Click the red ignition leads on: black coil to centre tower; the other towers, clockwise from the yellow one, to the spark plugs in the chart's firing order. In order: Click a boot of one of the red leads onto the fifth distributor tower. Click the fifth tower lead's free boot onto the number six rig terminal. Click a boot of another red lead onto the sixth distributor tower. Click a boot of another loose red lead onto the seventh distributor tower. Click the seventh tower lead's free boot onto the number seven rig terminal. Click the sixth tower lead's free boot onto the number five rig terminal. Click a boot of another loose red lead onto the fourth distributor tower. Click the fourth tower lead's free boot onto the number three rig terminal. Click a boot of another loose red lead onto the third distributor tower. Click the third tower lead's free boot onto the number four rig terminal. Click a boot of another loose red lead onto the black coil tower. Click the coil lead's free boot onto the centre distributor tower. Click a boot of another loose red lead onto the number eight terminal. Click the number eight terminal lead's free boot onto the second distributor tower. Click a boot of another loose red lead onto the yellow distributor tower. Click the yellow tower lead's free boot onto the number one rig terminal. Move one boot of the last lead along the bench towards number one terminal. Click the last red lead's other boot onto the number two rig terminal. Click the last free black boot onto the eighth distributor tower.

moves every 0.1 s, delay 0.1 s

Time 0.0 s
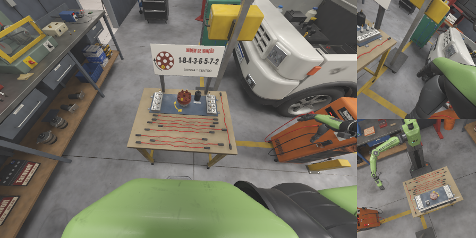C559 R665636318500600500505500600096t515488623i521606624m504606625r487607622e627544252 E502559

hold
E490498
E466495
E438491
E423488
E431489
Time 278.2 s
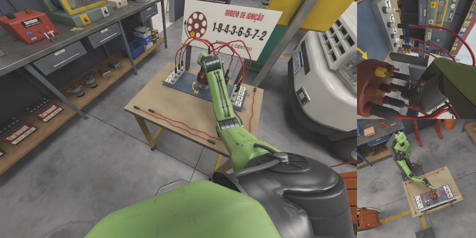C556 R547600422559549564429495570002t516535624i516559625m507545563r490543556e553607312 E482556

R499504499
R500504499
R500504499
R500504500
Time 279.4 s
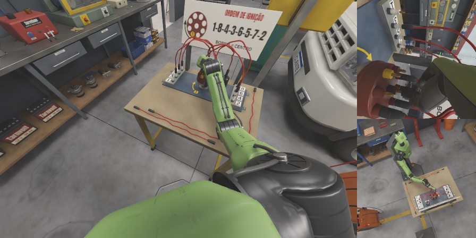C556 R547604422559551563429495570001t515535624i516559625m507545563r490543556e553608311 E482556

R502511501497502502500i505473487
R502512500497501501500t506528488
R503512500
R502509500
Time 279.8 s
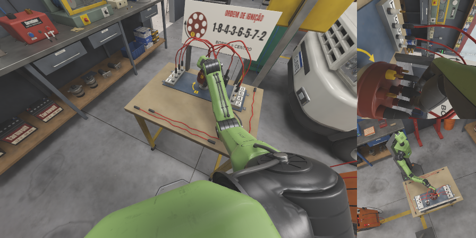C555 R547606422559554561430495572001t514536624i516560625m507545563r490543556e553608312 E482556

R502509500
hold
hold
R500505501t506525490i505475489
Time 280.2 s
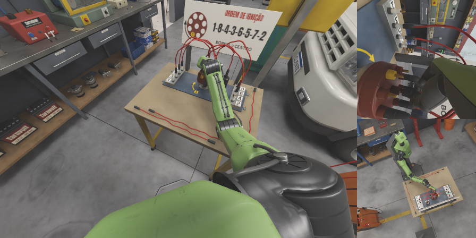C555 R548606422559553561430495572001t514536624i516560625m507545563r490543556e553608312 E482556

R499501501t503511496i502488496
R499500501t499500500i500501500
R499499500t500499500i500502500
R499495500t500498500i500503500
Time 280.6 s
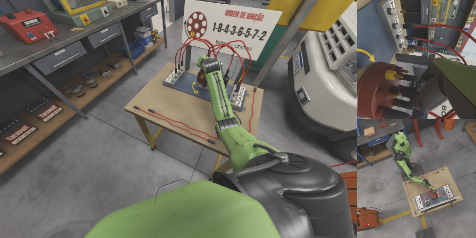C556 R547606422559554560431496572004t514534624i515561625m507545563r490543556e552607312 E482556

R500490500t500497500i500503500
R500491500
R500496500t500498500i499500500m500500501r500499501
R500499500500500500500m500500502r500498505
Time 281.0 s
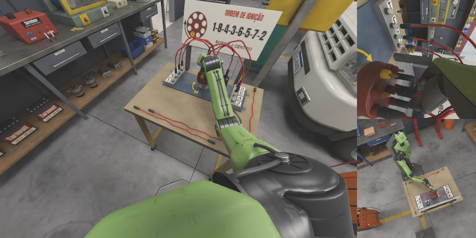C556 R547603422559554560431496572008t514531624i516564625m507545563r490543556e552606313 E482556

Rt501499500i500499500m500499507r500497506
Rt501499500i500500499m500499505r500498507
Ri500501500r500499505
Rm500499504r500500504
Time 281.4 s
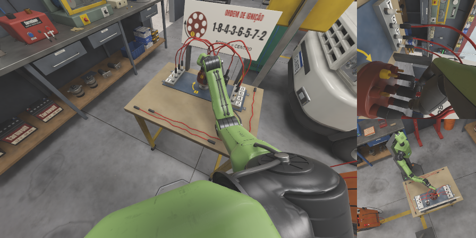C556 R547603422559554560431496572008t515530624i515564625m507543569r490540563e552606313 E482556

hold
Rt500505500i500496500m499500505
Ri500495500
R499501500i500495500
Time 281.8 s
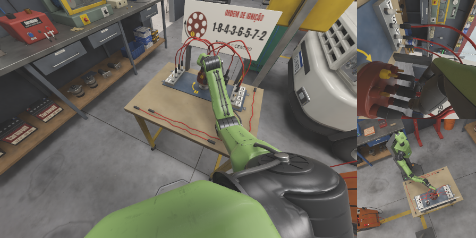C556 R547603422559554560431496572006t515532624i515563626m506543574r490540566e552606313 E482556

Rt500504500i501495500m500501500
Rt500504500i501494500
Rt501508498i502490497
Rt503525490i505474489m500500497r500500498
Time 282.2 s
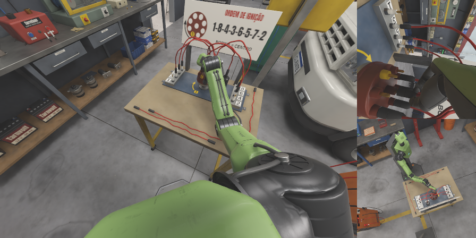C556 R547603422559554560431496572002t515535625i516560626m506544574r490540566e552606313 E482556

Rt505539480i508462478r500500497
Rt506542476i509459474m500500497r500500497
R501504500t507545472i510456469m500500497r500500497
R502507500i510456470m500500497r500500497
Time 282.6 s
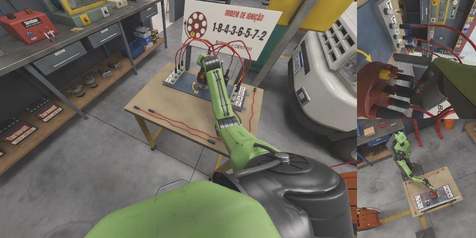C556 R547603422559554560431496572000t514538624i516557626m506544571r490540563e552606314 E482556

R503510500t508543473m500500497r500500497
R504514500i511454469m500500497r500500497
R505517499
R507520498498501500500m500500497r500501497
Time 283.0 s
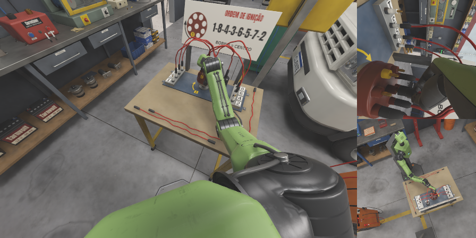C555 R548604422559553561431495572000t513542623i515561626m506544567r490540559e553607313 E482556

R508522497
R509524497t509537476m500500497
R509525497m500501498r500501499
R509525498
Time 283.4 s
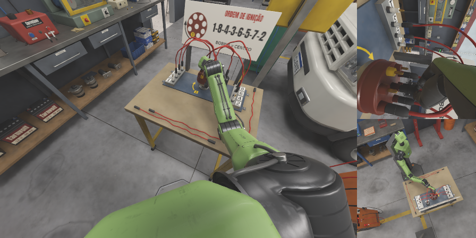C555 R549605421559552562431493572000t512549620i514568627m506544564r490541557e555609312 E482556

R508524499495501499500t509531479i513444467m500501499r500501499
hold
R506523501
hold
R505521501t509526481i513442468
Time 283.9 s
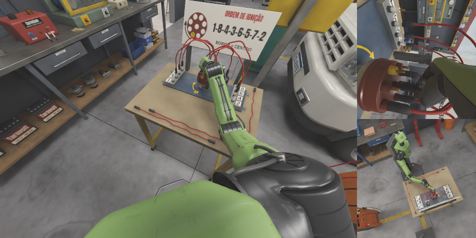C555 R550606421559551562431492572000t512552619i514571627m506545563r490543556e556609311 E482556

R503516502t507514491i509454480m500499503r500499502
R501511502t504491502i504478494m500499504r500499505
R499506502t503476505i501496498m500499510r500496507
R499503501t503476505i501499499m500499508r500498508
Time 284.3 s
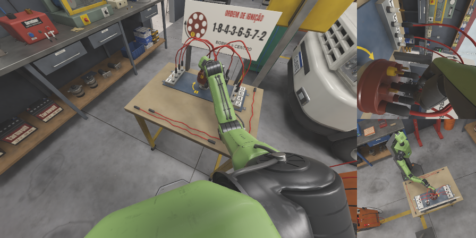C555 R549605421559552561431493572000t513545620i514568626m506544566r490542559e555609311 E482556

R499501499t502479503i501500499r500499508
R497494498499500500500t500493501m500500502r500501504
R491492492500499501500i500497499m500500502r500501501
R484490487500499503500
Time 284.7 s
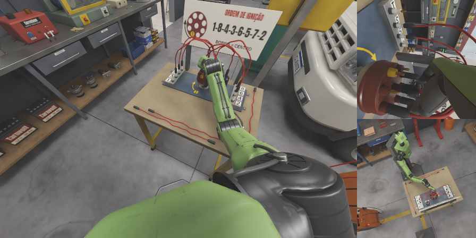C556 R548605420559554559431496573017t515525624i515570625m507543573r490540567e554608311 E482556

R478494488499501509500t500501500r500500499
R474499493498503515500
R474504496497505518500i500500501
R477507495496506519500
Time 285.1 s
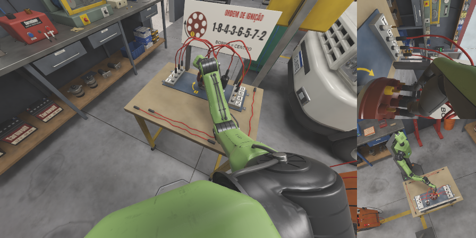C556 R538604416551564557434487574015t515525625i515567625m507543574r490540566e550609311 E482556

R485513487494509519500
R491519477493510519500
R500524467492512516500
R506526460491513514500t500502500i500499500
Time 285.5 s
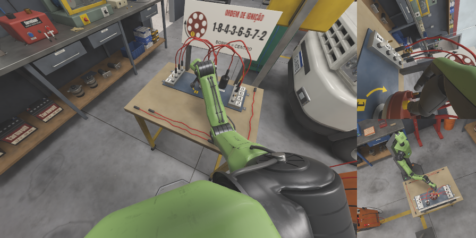C556 R532611408538580545450477583015t515525625i515568626m507543574r490540566e547612309 E482556

R511525456491513512500
R512524453491513510500i500497499
R514522450491513508500t500502500i500498500
R514521448491514508500t500501500i500498500
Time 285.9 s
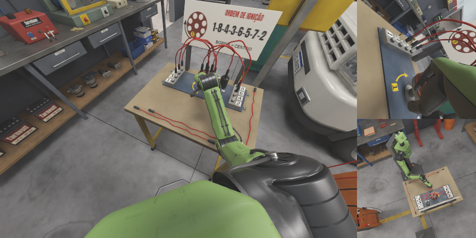C556 R536621389531591528470482594012t515527625i515566625m507543574r490540566e554619298 E482556

R514519445491514507500t500510498i501490498m500500499r500500499
R515516443492514506500t500501500i500499500m500501500r500500499
R515514441492514505500r499500500
R514512440492514505500r500500501
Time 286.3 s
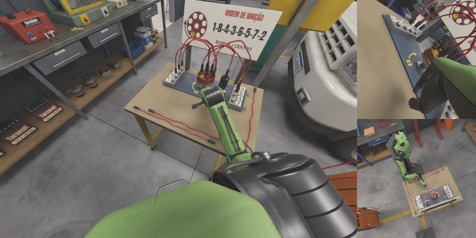C556 R541628368526596514488489599004t515533624i516560625m507543574r490540566e564623284 E482556

R512509442493514504500
R511506446494513503500m500499500
R510503454495511502500
R508502463495508501500
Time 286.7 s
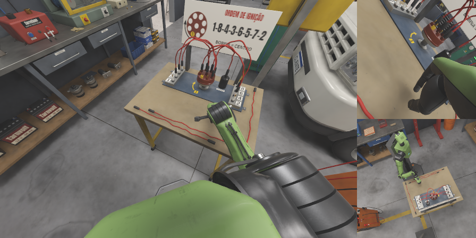C556 R546632344521598500508498600010t515529625i515564626m507544575r490540566e574624271 E482556

R504501479497505501500
hold
hold
hold
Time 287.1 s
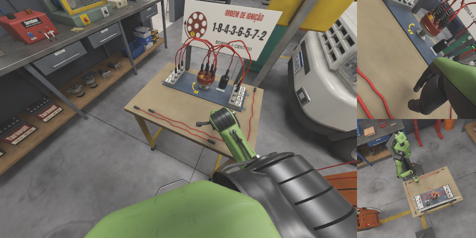C556 R548633333519598495517502599009t515529625i515564626m507543575r490540566e577623265 E482556

hold
B498500499
B489500493
B474500484
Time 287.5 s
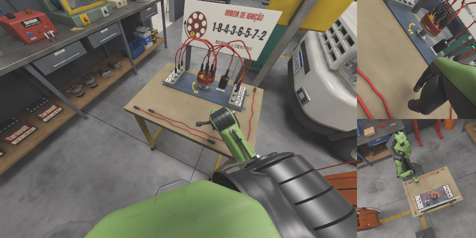C556 R548633333519598494517502599009t515529625i515564626m507543575r490540566e577623265 E482556

B461501475
B457501473
R501498497 B465501478
B481500490
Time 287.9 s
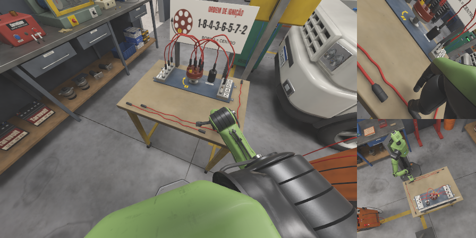C555 R548632334519598495517502599009t515529625i515564626m507543575r490540566e575624269 E482556

B496500506
B502500523
R499501503 B502500534
B500500531
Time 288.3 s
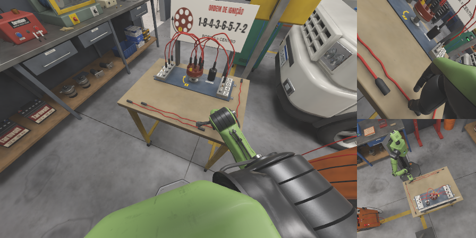C556 R548633333519598495516502599009t515529625i515564626m507543575r490540566e578623263 E482556

B499500517
hold
R501500500
hold
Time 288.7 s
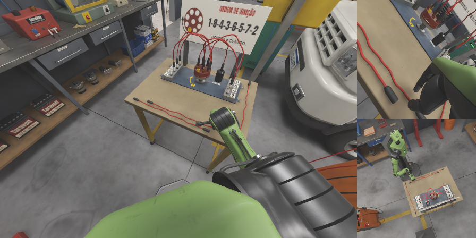C556 R548633334519598495516502599009t515529625i515564626m507543575r490540566e577623266 E482556

hold
hold
R515503496500505497500
R530506493500510495500
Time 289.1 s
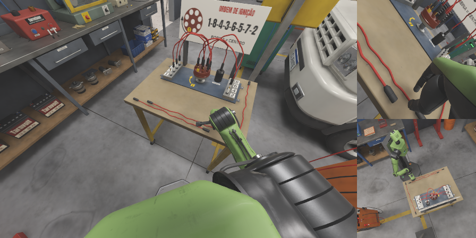C556 R548633333519598495517502599009t515529625i515564626m507543575r490540566e577623266 E482556

R536506491501512494500
R534504492501512494500
R528501494501510495500
R521500496502507496500
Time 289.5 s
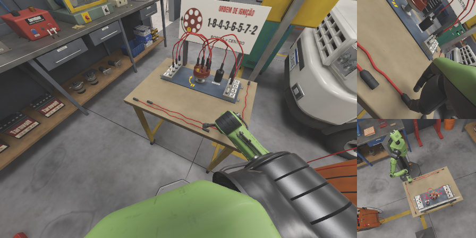C556 R563635330526596491534499594009t515529625i515564626m507543575r490540566e590615263 E482556

R513500497501504497500
hold
hold
hold
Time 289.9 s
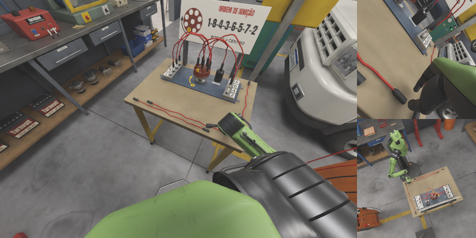C556 R567635329529595491538497592009t515529625i515564626m507543575r490540566e596610262 E482556

hold
hold
R494507503501504504500t500498500i500502500
R489514506501507508500
R491518505501506508500
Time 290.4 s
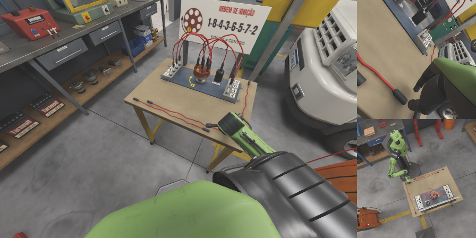C556 R566636329527596491540497592010t515529625i515564626m507543575r490540566e595612262 E482556

R495516502501503506500
R499514500501501504500
R500511499501501503500
hold
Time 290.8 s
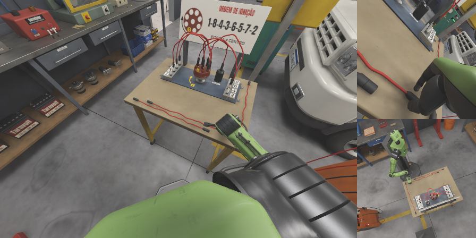C556 R564643330518598491545500589012t515527625i516566626m507543575r490540566e592614259 E482556

hold
R500500500
Rt500506500i500494500
hold
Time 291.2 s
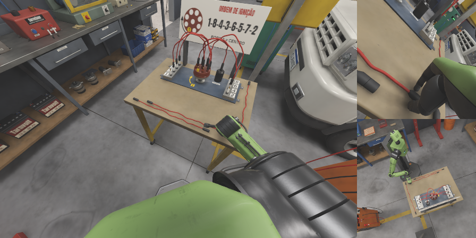C556 R564644330516598492546500589012t515527625i516566626m507543575r490540566e592614258 E482556

Rt500506500i500493500
Rt500505500i501493500
Rt500504499i501495499
Rt501512496i502487495m500500498r500500498
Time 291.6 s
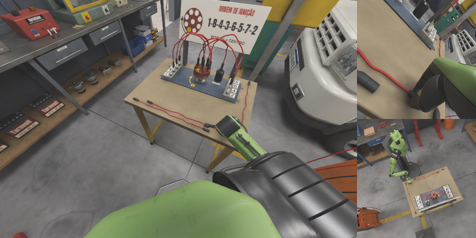C556 R564644330516598492546500589004t515533625i516560627m507543574r490540566e593614258 E482556

Rt502520492i504480491m500500497r500500497
Rt502523491i504478490m500500497r500500497
Rt502523491i503477490m500500497r500500497
Rm500500497r500500497
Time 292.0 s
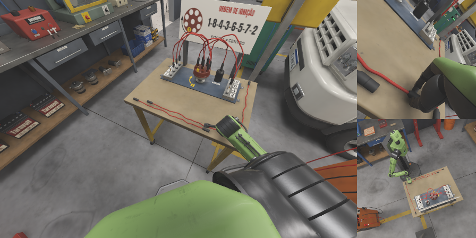C556 R564644330516598492546500589001t514534624i518558626m507543571r490540563e593614258 E482556

Rt504522491m500500497r500500497
Rm500500497r500500497
hold
Rt503511497i499487496
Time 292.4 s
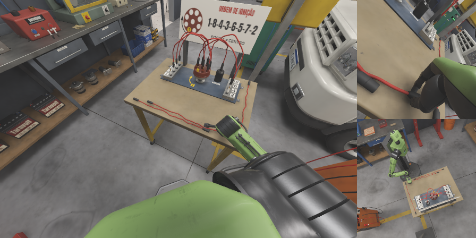C556 R564644330516598492546500589001t513535624i520558626m507543568r490540560e593614258 E482556

Rt500500501i499500500m500500502r500500502
R500500501t500499500i500501500m500500502r500500502
Rt500498500i501503500
R500500500t500498499i501504500
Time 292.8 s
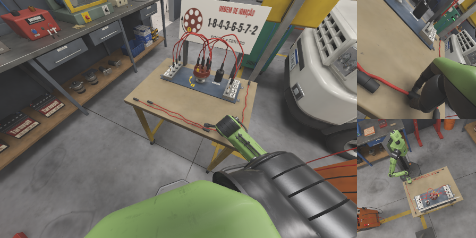C556 R564644331516598492546500589004t513532625i519560626m507543569r490540561e593614258 E482556

Rt501495500i500507500m500500501r500500501
Ri498507499m500500503r500500503
Ri497506499m500500504r500500504
Rt501499500i497502499
